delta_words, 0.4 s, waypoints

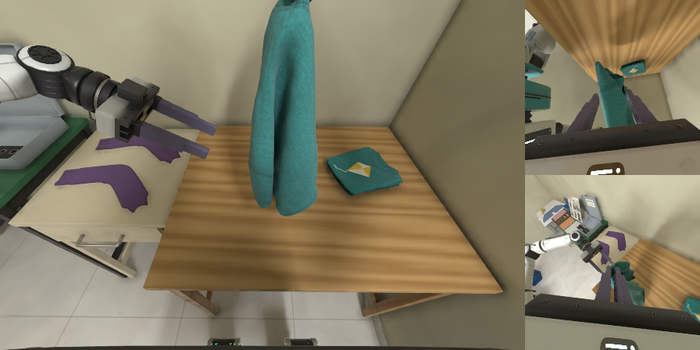R 44 27 311, -69 65 33, 69 43 58, 7. L -117 258 324, 87 50 -3, 4 1 100, 64. Base. Head 0 49. Camera 543, 0 75 66, 100 0 0

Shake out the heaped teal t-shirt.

R right 0 open 1 B500500500
